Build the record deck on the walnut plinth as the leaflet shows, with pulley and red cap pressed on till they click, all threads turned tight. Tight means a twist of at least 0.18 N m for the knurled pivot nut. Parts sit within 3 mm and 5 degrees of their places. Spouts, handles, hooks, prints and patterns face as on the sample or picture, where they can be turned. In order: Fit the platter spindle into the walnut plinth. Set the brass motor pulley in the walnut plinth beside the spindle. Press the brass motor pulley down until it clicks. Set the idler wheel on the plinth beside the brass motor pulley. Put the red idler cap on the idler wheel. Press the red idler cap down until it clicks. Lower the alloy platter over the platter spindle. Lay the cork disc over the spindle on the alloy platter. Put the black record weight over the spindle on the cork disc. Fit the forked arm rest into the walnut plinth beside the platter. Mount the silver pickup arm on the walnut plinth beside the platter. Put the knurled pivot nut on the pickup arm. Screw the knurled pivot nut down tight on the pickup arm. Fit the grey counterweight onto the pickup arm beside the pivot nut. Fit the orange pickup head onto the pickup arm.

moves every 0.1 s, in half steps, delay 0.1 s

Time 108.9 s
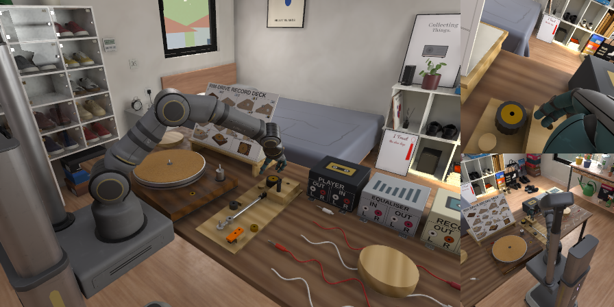C526 R538626480470594518580514558068t512498604i518580605m503579605e463548430

R525572593483422447500
R520558574488438456500
R515542553490456468500
R508524527495476481500
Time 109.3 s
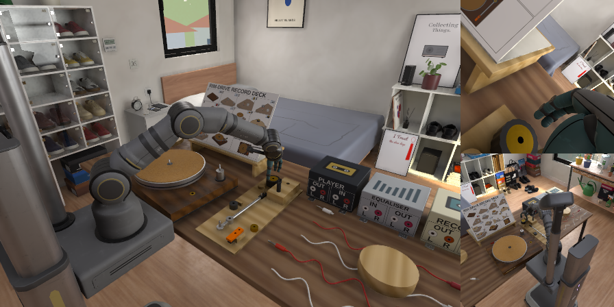C526 R543638494494600502550501586068t512498604i518580605m503579605e470559436

hold
hold
hold
hold
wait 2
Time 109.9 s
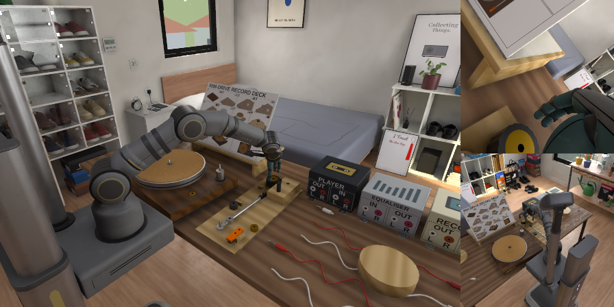C526 R544640496500600500544500590068t512498604i518580605m503579605e472562437

hold
R500498498
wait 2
R498506500t501503500i500497500m500499500
R498512500t501513501i500491501m500496500
R498524500t500505501i500497501m500498500
R500530500t500499500i500501500
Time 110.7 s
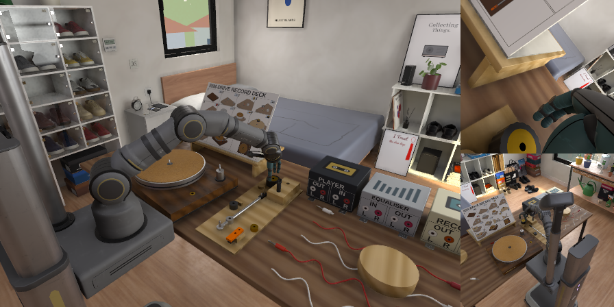C526 R544641496500600500544500590058t513505605i518575606m503577605e472562437

R500530500
R500524500
hold
hold
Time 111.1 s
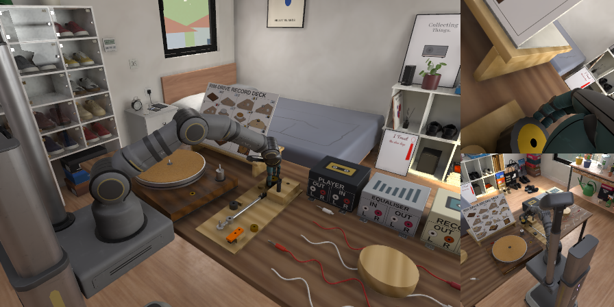C526 R544646496500600500544500590063t513502605i518577605m503577605e473564437

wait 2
R500500498t500504500i500496500m500495500
hold
R500502500i500496500m500495500
Rt500504500i500495500m500495500
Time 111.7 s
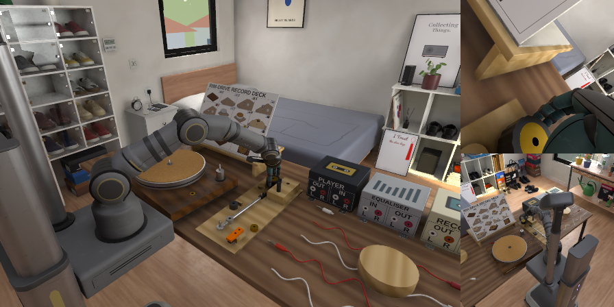C526 R544646496500600500544500590058t513504605i518575605m503574605e473565437

Rm500495500
Rt500504500i500495500m500495500
Rt500499500i499500500m500499500
Rt500508500i500496500m500498500
Rt501516499i500491499m500496499
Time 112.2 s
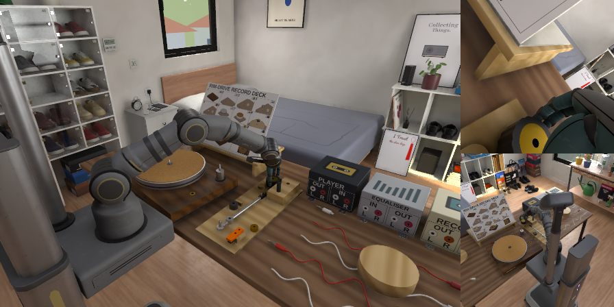C526 R543646496500600500544500590050t513506605i518570605m503570605e473565437

Rt501522498i500487499m500494499
R500494500t501520497m500493498
R498486500500498500500t501521496i499486498m500491498
R488466500500496500500t501521497
R471440502502490500500
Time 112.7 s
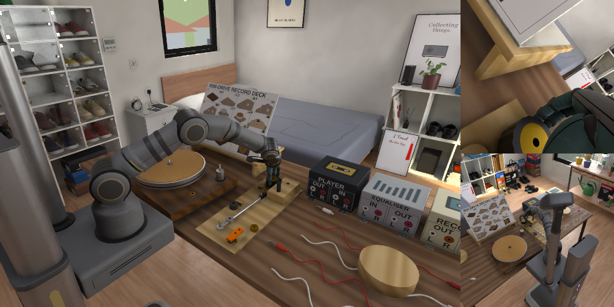C526 R543646496500600500544500590048t513508605i518569605m503569605e473565437

R443418504502484500500
R410402507500474500500
R379402511500466500500
R359412512500460500500
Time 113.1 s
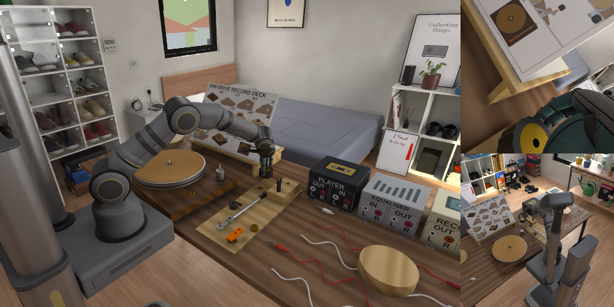C526 R533633497500600500535500594048t513508605i518569605m503569605e468555434

R347428512500456500500
R338440513500454500500
R332450514498452502500
R330454514500452502500
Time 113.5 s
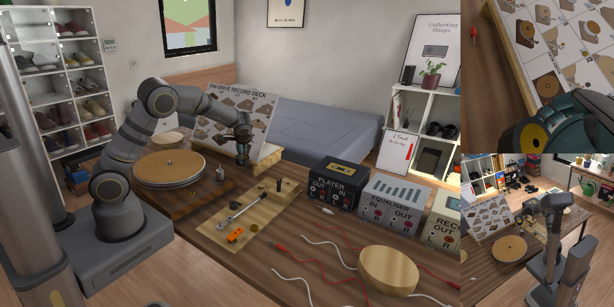C526 R508621499501600501511499599048t513508605i518569605m503569605e455541429

R328460514500452502500
R328466514500452502500t499521497m501492499
R328472514500450502500
R328474514500450502500
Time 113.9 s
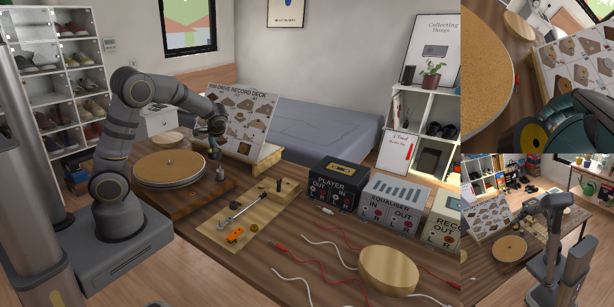C526 R480615502500600501484500599048t513508605i518569605m503569605e442533425

R328476514500450502500
R328478514500452500500
R345486512500456500500
R371500510500462500500
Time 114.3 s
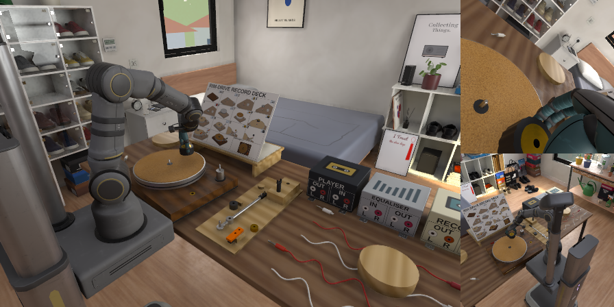C526 R452611504501600501457500590048t512508605i518569605m503569605e429529423

R410512507500474502500
R449520505500484502500
R480520501t502521497
hold
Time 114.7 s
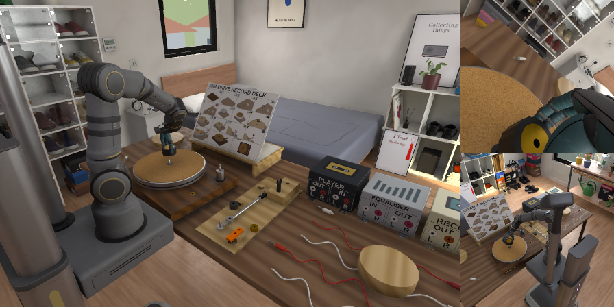C526 R437614505500600500445500583048t512508605i518569605m503569605e425529423

R500504500
hold
hold
R502500500
R500504500500500498500
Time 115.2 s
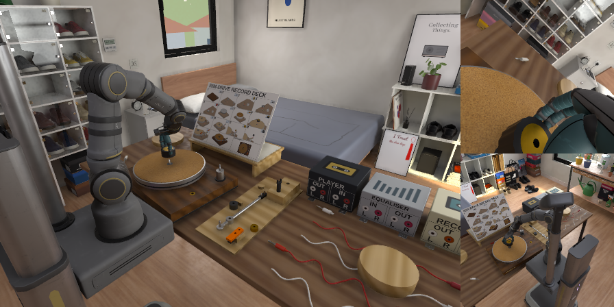C526 R437615505500600500444500583048t512508605i518569605m503569606e426529423

R500508500
R498510500501500496500
R498512500503500496500
R498512500503500496500
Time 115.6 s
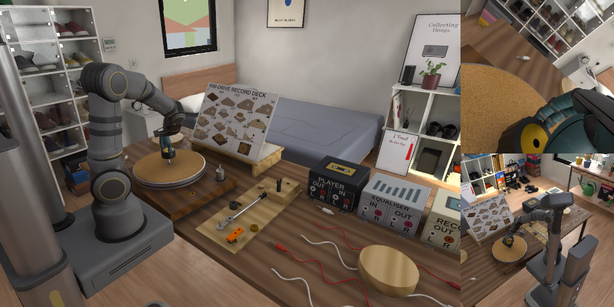C526 R436616505501600500444500583048t512508605i518569605m503569606e426529424

R500512500503500496500
R500512500
R502512498
R500512498
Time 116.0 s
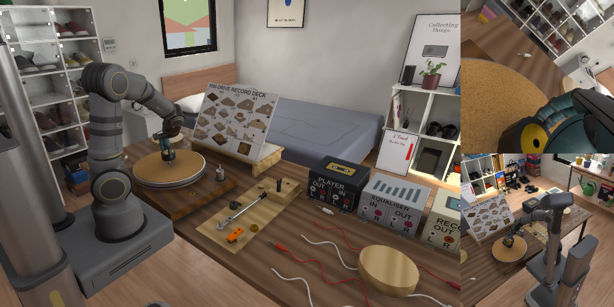C526 R436619505503600502444500583048t512508605i518569605m503569606e426529424

R502512498
R502512500
R502510500
R502510500
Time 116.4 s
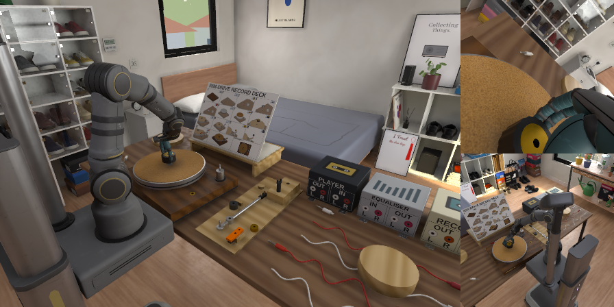C526 R436621505503600502444500583048t512508605i518569605m503569606e428530425

R500510500
R500512498
R500512498
R502512498
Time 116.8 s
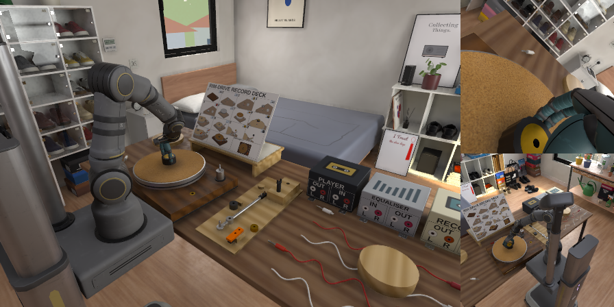C526 R436624505503600502444501583048t512508605i518569605m503569606e429530425

R502508500
hold
hold
hold
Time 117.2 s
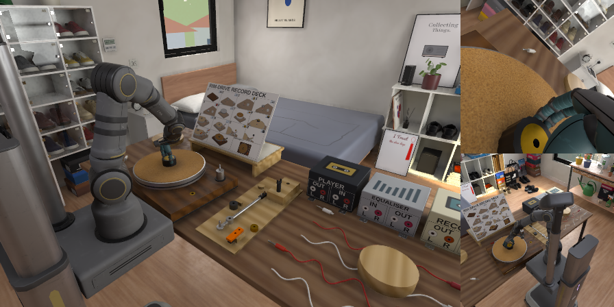C526 R436625505503600502444500583048t512508605i518569605m503569606e431530426

R500500500t501516498i500490499m500494499
R502500500500498500500t500505500i500497500m500498500
Rt500499500i500501500m500501500
R502496498500500500500t500499500i500502500m500502500
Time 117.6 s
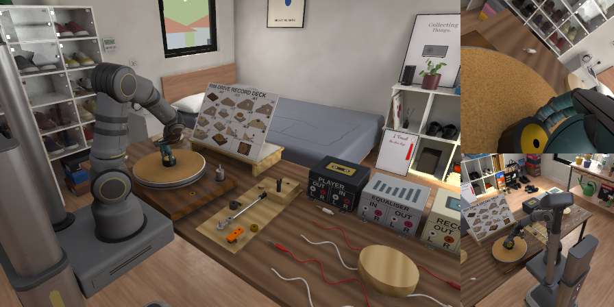C526 R436625505503600502444500583049t513507605i518569605m503569606e431530426

R500488498t500499500i500502500m500502500
R500476498t500498500i500502500m500503500
R500468500t500495500i500505500m500505500
R502466500t500495500i500506500m500506500
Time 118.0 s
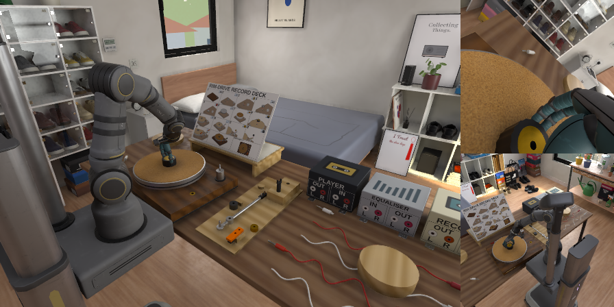C526 R436623505504600502444500583054t512505605i518572605m503572606e430530426

R502476500
Rt500499500
hold
hold
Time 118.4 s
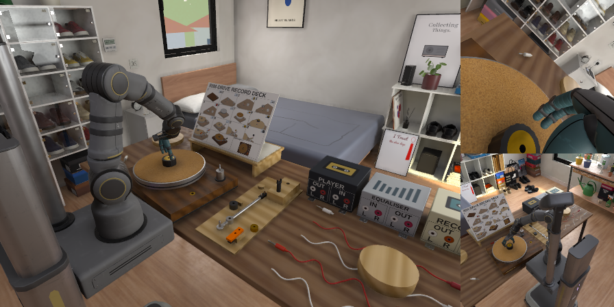C526 R436619505504600502444500583063t512501605i518577605m503577606e427529424

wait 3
R502500500
hold
hold
R521494493500506500500t500505500i500495500m500495500
R544488486500514500500t500511500i500489500m500489500
R587482472500526502500t500511500i500488500m500488500
R623482461500536502500t500511500i500488500m500488500
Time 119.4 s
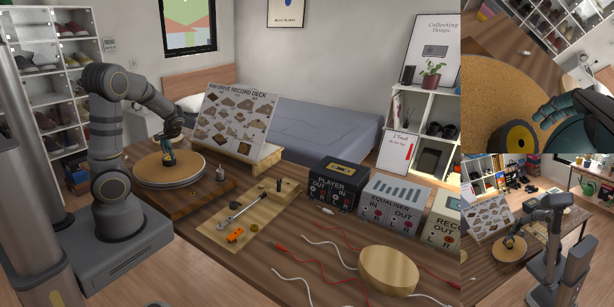C526 R439619504504600502446501584055t512505605i518572605m503573606e426529424

R652486451500546502500t500510500i500495500m500494500
R667494445500550502500t500503500i500495500m500494500
R674500444498552502500t500503500
R676504442498552502500m500498499
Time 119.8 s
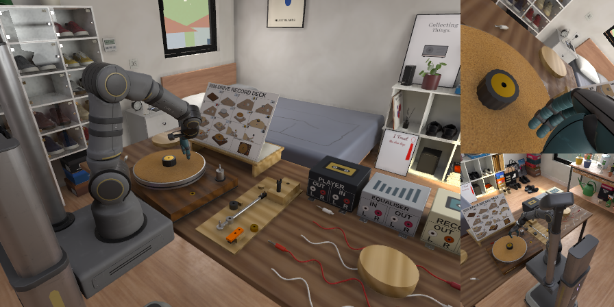C526 R461616497503600501467500594033t513516605i518562605m503562606e428529422

R678506443500554502500t501509499i499494499m500496499
R676508442500554500500t500502500i500499500m500499500
R676510442500554500500m500501500
R676512442500552500500
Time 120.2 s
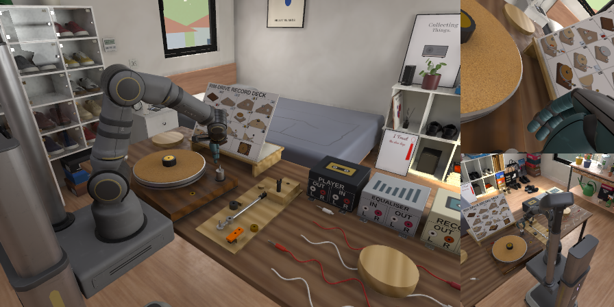C526 R490617488501600500497500600024t513521604i518557605m503558605e438532422

R676514442500552500500
R674516444500552500500i500501500
R669518445500552500500
R661522450500550500500
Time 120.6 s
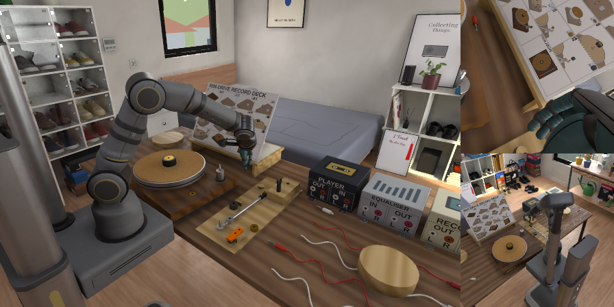C526 R519619478500600500526500596028t513519605i518559605m503560605e452537423

R631534458500540500500
R595544471500530498500
R553546485
R525540495
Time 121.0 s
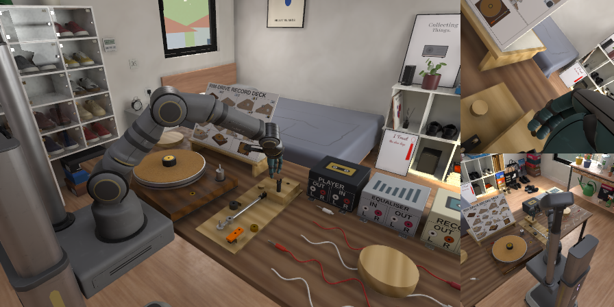C526 R542625470499600499549501587028t513519605i518560605m503560605e464547424

R508524499
hold
hold
hold
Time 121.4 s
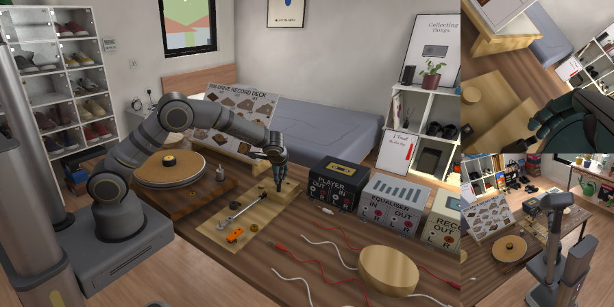C526 R545630470500600500552500585028t513519605i518560605m503560605e467550424

R500500502
hold
hold
hold
R498500502
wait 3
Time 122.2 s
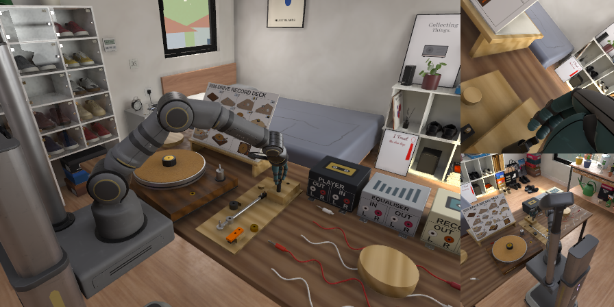C526 R545630470500600500552500586028t513519605i518560605m503560605e466549425

hold
R500514500t500503500i500498500
R500528498t501509498i499494499m500498499
R500538498t500503500i500498500m500499500
R500534500502498500500t500499500m500498500
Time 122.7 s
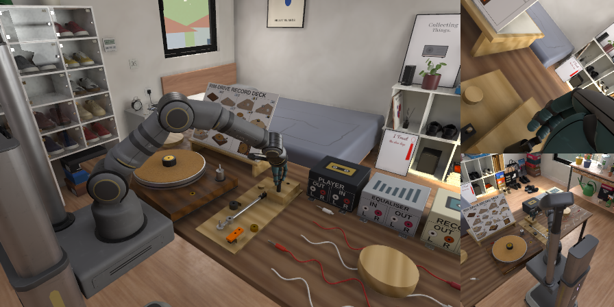C526 R545632470500600500552500586024t513522604i518558605m503560605e467550424

R500522500
Ri500501500
R500504500500500500500t500499500
hold
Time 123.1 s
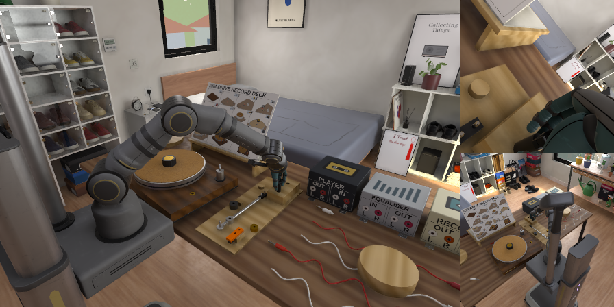C526 R545636470500600501551500586024t513521604i518557605m503558605e469552424

hold
hold
R502498500t500505500i500495500m500496500
hold
R502498498i500495500m500496500
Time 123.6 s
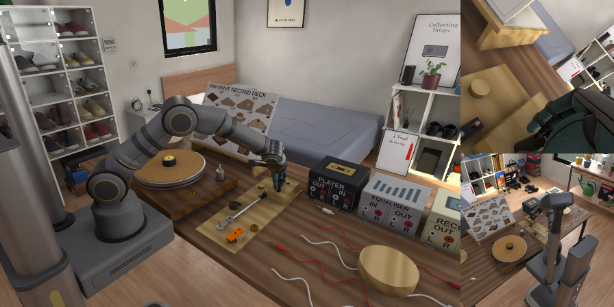C526 R545636470500600500551500586020t513523604i518555605m503556605e469552424

Rt500504500i500495500m500496500
Rt500504500i500495500m500496500
Rt500504500i500495500m500496500
Rt500499500i500499500m500496500
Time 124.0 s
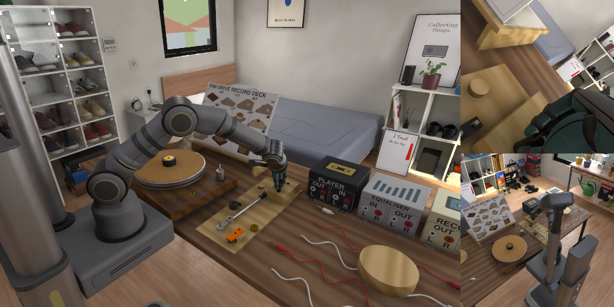C526 R545636470500600500551500586011t513527605i518550606m503551605e469552424

Rt500501499i500498499m501500500
Rt501510497i499493498m501499499
Rt502518494i499489496m500497498
Rm500496498
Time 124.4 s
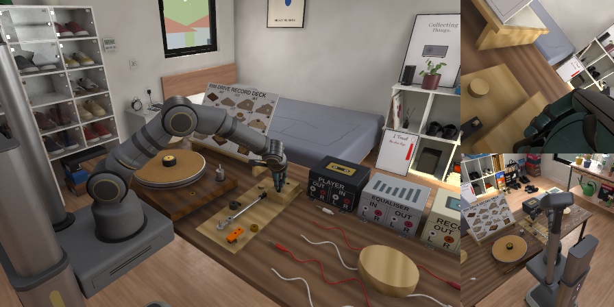C526 R545636470500600500551500586009t513528604i518549606m504551605e469552424

Rm500495498
R500494500i499489496
R500486500
R500468500t501516495m500495498
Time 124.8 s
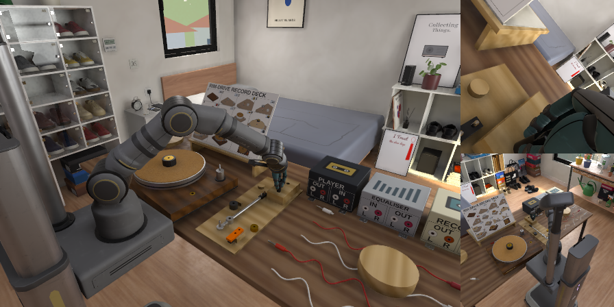C526 R545636470500600500551500586008t513529604i518548605m503550605e469552424

R498450500t502516494
R488440500500492500500t502517494i500488495m500494498
R468440499500480500500
R438454497500460502500i499488495
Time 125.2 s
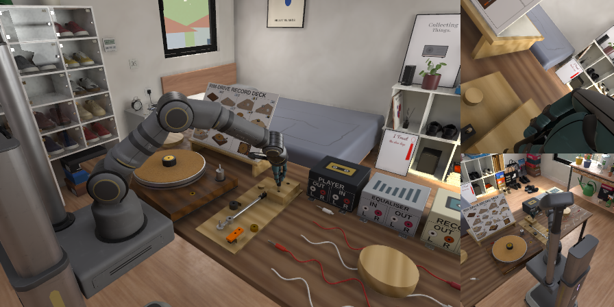C526 R544628470500600500550500587007t513529604i518548605m503551605e466549424

R406470493500442502500m501493497
R382484491500426502500t502518493i498489495m501492496
R368492491500418500500t502519492i499488495
R364496491500414500500
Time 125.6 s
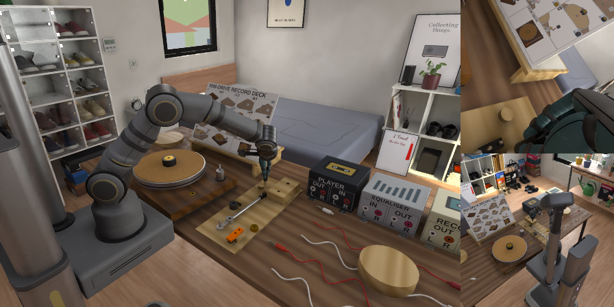C526 R529623469500600500519500598006t513530604i518547605m503551605e461544420

R362496490500412502500
R362496490500412502500
R360496492500412502500
R360496490500412502500
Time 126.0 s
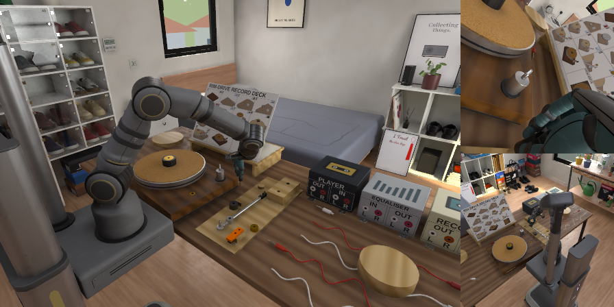C526 R506623467500600500470500596006t513530604i519547605m503551605e454539417

R362496490498412502500
R362496490498412502500
R362498492498412502500
R374504492500420502500
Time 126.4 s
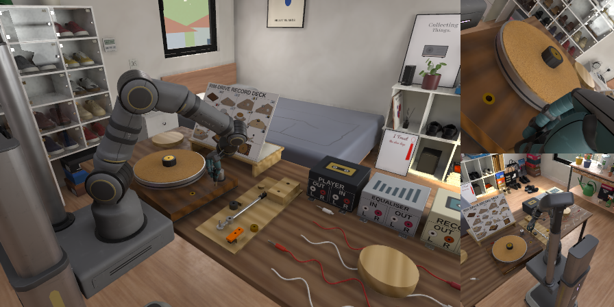C526 R484622466501600499428501570006t513530604i519547605m503551605e447534418

R394516493500432502500
R424524495500452502500
R454530495498472502500
R480524499500486502500t503518493m501491496
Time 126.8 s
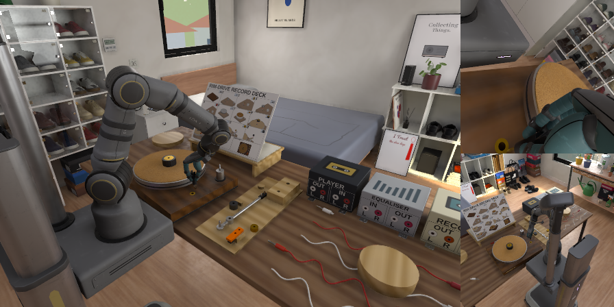C526 R467624464501600499408501539005t513530604i519547605m503551605e441532419

hold
R500506500
hold
hold
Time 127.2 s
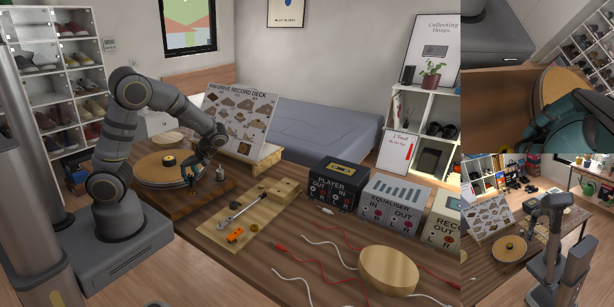C526 R465627464500600499407500536006t513530604i519547605m503551605e442532420

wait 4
R503500496502500502500
R505500493507502505500
R505504493509502507500
R505508495m501490495
R502512498
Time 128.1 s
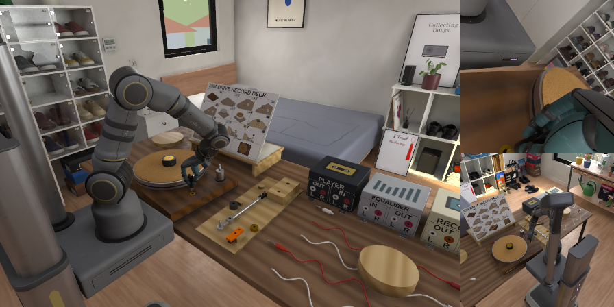C526 R465627464498600502407497536006t513530604i519547605m503551605e443533419

R500512500
R500512500
R500512500
R500514500
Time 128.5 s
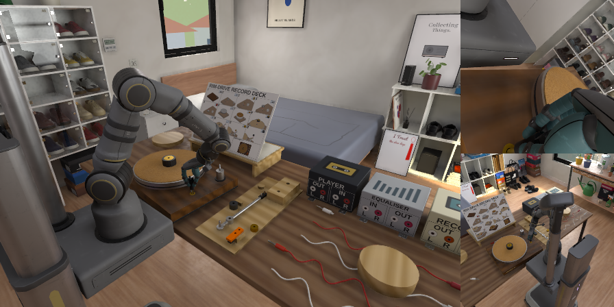C526 R465629463497600504407496537006t513530604i519547605m503550605e444533419

R500516500
R502514500
hold
hold
